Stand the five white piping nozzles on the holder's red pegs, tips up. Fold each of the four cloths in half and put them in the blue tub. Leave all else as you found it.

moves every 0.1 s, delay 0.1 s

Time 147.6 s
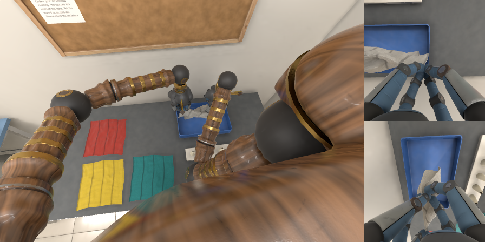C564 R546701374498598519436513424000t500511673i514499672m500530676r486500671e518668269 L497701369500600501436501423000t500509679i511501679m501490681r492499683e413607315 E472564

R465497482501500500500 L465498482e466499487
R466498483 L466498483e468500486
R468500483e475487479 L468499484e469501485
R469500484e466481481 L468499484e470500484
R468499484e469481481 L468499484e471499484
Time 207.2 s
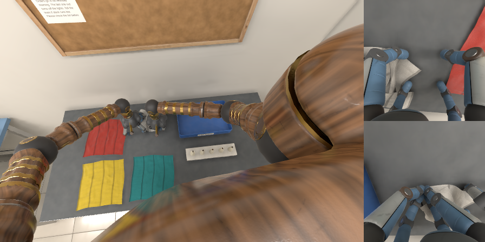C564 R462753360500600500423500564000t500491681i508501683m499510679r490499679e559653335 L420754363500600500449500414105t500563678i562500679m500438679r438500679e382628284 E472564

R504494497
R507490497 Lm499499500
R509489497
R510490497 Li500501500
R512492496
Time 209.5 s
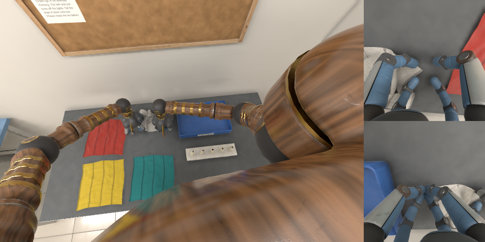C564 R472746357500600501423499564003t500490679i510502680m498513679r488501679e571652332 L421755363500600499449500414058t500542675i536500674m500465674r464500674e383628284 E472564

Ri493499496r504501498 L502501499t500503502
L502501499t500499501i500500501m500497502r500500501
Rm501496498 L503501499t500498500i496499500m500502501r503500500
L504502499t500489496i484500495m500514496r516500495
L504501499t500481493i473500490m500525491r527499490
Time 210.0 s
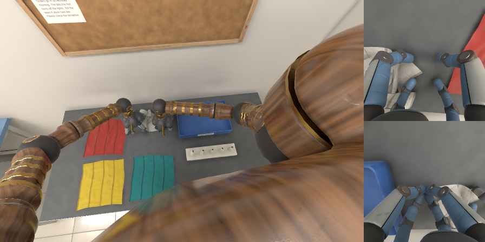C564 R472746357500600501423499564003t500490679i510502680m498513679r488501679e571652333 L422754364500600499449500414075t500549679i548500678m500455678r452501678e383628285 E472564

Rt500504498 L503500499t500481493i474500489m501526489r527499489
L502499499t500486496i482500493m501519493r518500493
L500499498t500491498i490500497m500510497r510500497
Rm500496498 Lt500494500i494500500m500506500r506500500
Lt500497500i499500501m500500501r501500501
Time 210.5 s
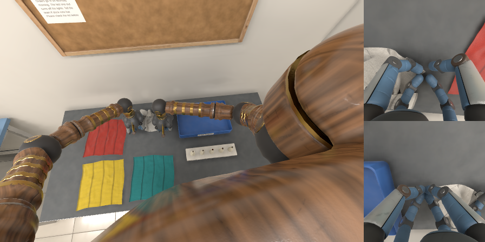C564 R472746357500600501423499564004t500490679i510502680m499513679r488501679e571652332 L423755363500600499449500414022t500526671i517500667m500484667r483500667e384628284 E472564

Li500500501m500499501r500500501
Ri494499497r503501498
Ri494499497 Lt500516508i524500511m500476511r476500511
Lt500520508i527500511m500473511r473500511
Ri494500496
Lm500488503
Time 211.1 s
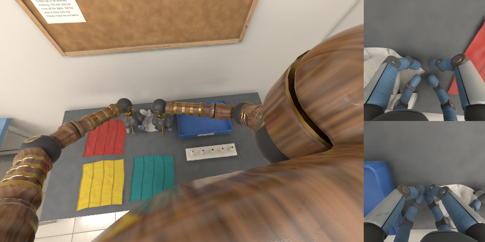C564 R472746357500600501423499564003t500490679i510502680m498513679r488501678e571652332 L423755364500600499449500414046t500534677i532500676m500469676r468500677e384628284 E472564

Lt500504501i508500502m500491502r495500501
Rt500503498 Li506499501m500491502r496500501
Lt500503501i506499501
Lt500502500m500492502r496500501
Rt500503498 Lt500502500m500492502
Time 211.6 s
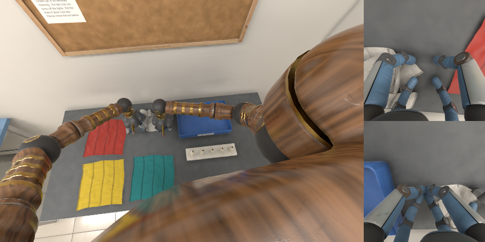C564 R472746357500600501423499564003t500490679i511503680m498513679r488501678e571652333 L423754364500600500449500414064t500542679i543500679m500459678r459500679e383628285 E472564

Rt500500499i499499500m501500500r500501501
Lt500499500
L500501499500500501500i502500501m500492502
Rt500501500i498500499r502501500 L501500499499500503500
Rt500501500 L501500499499500505500
Rm501501500r503501499 L501500499499500505500t500499500m500493502r501500500
Rm501503500r503501499 L501501499499500504500i499501500m500499501r503500499
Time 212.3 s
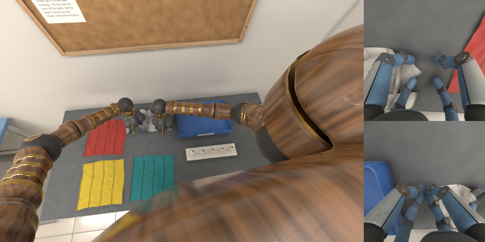C564 R472746357500600501423499564006t500489679i511502681m499514679r487501680e571652333 L423754364497600499449497414066t500543679i544499679m500457678r456500679e384628286 E472564

Ri497500499r503501499 L502501500t500497499i495501498m500504499r506500498
Rt500502500i499500499 L502501500t500497499m500504499r506500498
Rm500501500r503500499 L502501499t500497499i495500499m500503499
Rt500498499i498500498m500500499r500500498 L502500499
Rt500500497i493499496m500495497r504500496 L502500499t500497501i498500502m501502502r502500502
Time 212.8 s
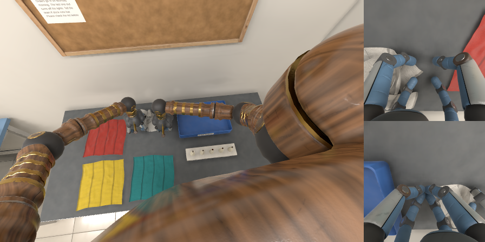C564 R472746357500600501423499564008t500490679i511503680m500518679r488502680e571652332 L424754364493600498449495414060t500539678i539500677m499460677r462500678e386627287 E472564

Rt500501498 L502500499m501501502
Rm501495498r504500498 L503500499t500497501i497499501m501502501r503500501
L503501499t500495500i496499500m502504500r505500500
L503501499i495499500m502504500
Rr504500498 L503500499t500495500m502504501r505500500
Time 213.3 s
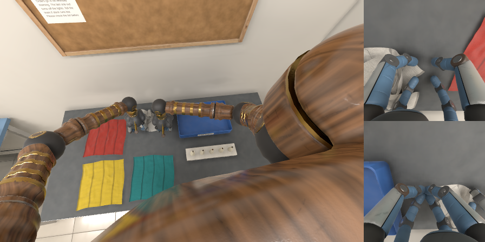C564 R472746357500600501423499564007t500489678i509502679m499516678r489502678e571652332 L425754364493600498449495414052t500535679i535501679m498463678r465500679e387628288 E472564

L503500499i496498500m502504501
Lt500496500i495498500m502504500r504500500
L502501499m502505500
Rr504500498 L502501499t500497499i496500499m502505499r505500498
Lt500499500i499500500m502502500r501500500
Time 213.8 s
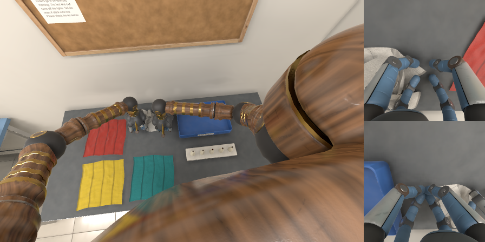C564 R472746357500600501423499564007t500489678i509502679m500516678r489502678e571652332 L426754364493600498449495414040t500528679i529500679m498469679r471500679e387628288 E472564

Lt500501500i500499500m502502500
hold
Lt500501500
Li500499501m503501500
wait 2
Rr505499498 Lm503501501
hold
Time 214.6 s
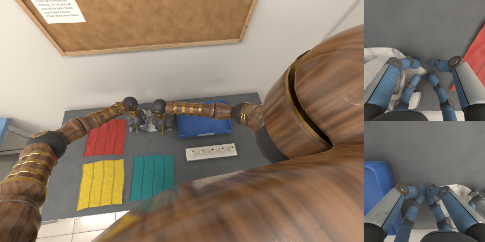C564 R472746357500600501423499564007t500489678i509502679m500516678r489502678e571652332 L426754365493600498449495414037t500529679i528500679m500472679r472500679e388628289 E472564

Li501499500
Li501499500
hold
hold
Lm501499500
hold
hold
Lm501499500
hold
Rr504500498
hold
Li501500501
hold
Li502500501m500499501
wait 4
Li502501501
Lm500498501
hold
hold
hold
Li503501501
hold
Li503501500
hold
hold
hold
Li501500501m500497501
Li500499501
hold
Lt500502500i502499501m500495501r498500500
R500499499t500496500i502500499m501501499r498499499 L500498498t500507500i509500500m500489501r492500500
R500498499t500482502i517500501m501513501r484499501 L500495498500500499500t500513500i516500500m500481500r487500500
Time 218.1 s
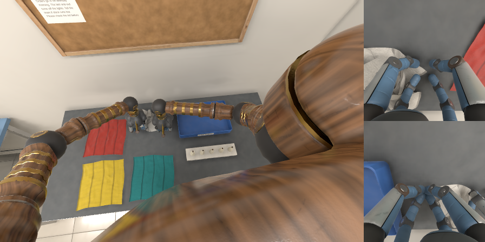C564 R472746357500600501423499564007t500488678i510502679m500516678r490502679e571652332 L426754365493600498449495414040t500530679i530500679m500470679r471500679e388628289 E472564

R501495499t500473501i528500500m501523501r471499501 L499490499500500498500t500516500i520500500m500481500r483500500
R503493499t500475500i529500501m500522501r473500501 L498486499501500497500i512500500m500489500
R504492499t500486499i519499500r482500500 L497482499501501496500i505500500m500496500
R505490499499500500500 L497479500501501496500m500501500
R506488499t500499500 L498479502501501497500i499500500
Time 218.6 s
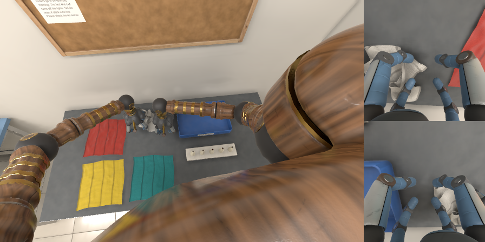C564 R473743357500600501423499564060t500459678i539502679m500539679r461501679e573652332 L425747364498600499448498414076t500547679i548500679m500452679r453500679e382626286 E472564

R507486499t500501500i500499500 L499482505500502499500e495490505
R509485498r500499500 L499484510500503500500e501489511
R510484497 L500484516500504500500
R512484497r501500500 L500486519500504500500
R514484496r501500500 L500489521500504500500
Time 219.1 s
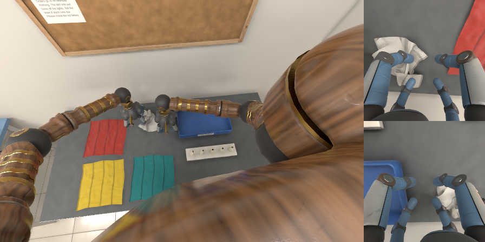C564 R478735356499600500423500564061t500460678i540500679m500540679r459500679e578650333 L425738370500600500444500417075t500547679i547500679m500453679r453500679e380621288 E472564

R514485496 L499492522500504500500
R514486495 L499496521500504500500
R517487495 L498499519500503500500
R518487496500500499500 L498500518501503500500
R516489496 L498501516501502500500
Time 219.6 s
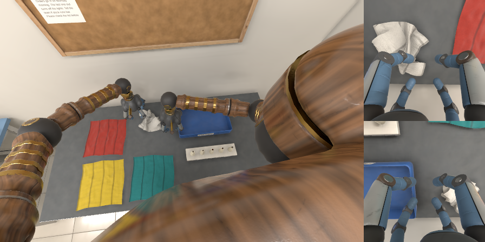C564 R487727355500600500423500564061t500460678i540500679m500540679r460500679e587647332 L424736382500600499438499421075t500547679i547500679m500453679r453500679e387618296 E472564

R514492497 L498501513501502500500
R511495498 L499501509
R506496498 L499501505
R503497498 L499500502
hold
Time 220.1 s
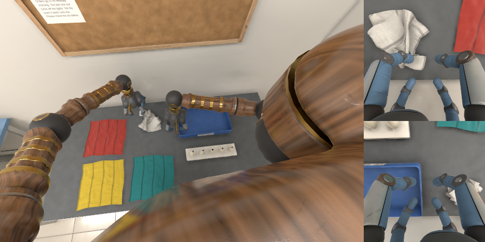C564 R492724354500600500423500564061t500460678i540500679m500540679r460500679e593644331 L424737388500600499436500423075t500547679i547500679m500453679r453500679e394618300 E472564

L499499499
hold
Lt500502500i502500500m500498500r499500500
L499501499t500503500i503500500m500497500r498500500
L497503500r498500500e508499506
L495508500t500501500i501500500
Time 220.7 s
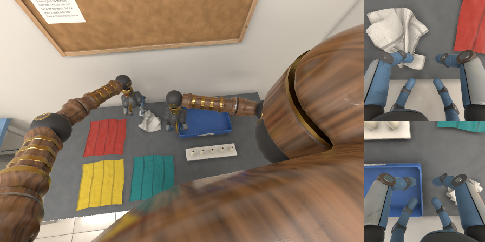C564 R493724354500600500423500564061t500460678i540500679m500540679r460500679e594644331 L423738389500600500437500423079t500549679i549500679m500451679r452500679e394619300 E472564

L492512501
L493517501
L493518501
L495518500
L496517499501501501500
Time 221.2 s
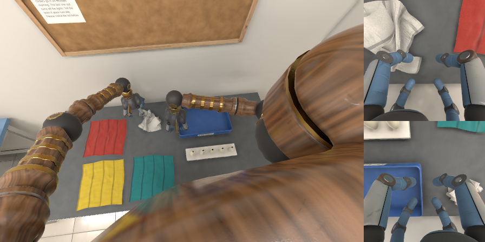C564 R493724354500600500423500564061t500460678i540500679m500540679r460500679e594644331 L420746390501600499436500423080t500550679i550500679m500450679r451500679e401621302 E472564

L497514499
L499511498
L499507498
L499504498
L499501498
